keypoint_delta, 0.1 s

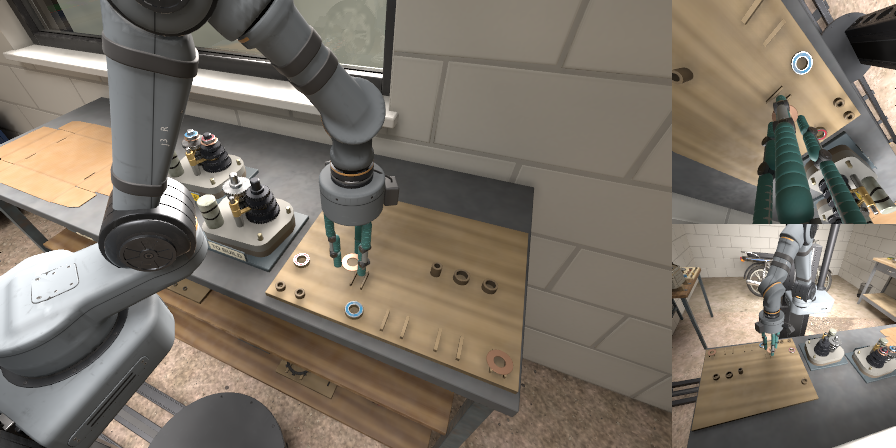R 10 493 400, 0 100 0, -44 0 -90, 41. Base. Camera 557, -3 70 71, 100 4 0

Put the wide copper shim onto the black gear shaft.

R466472528492500492504500504 B500500500
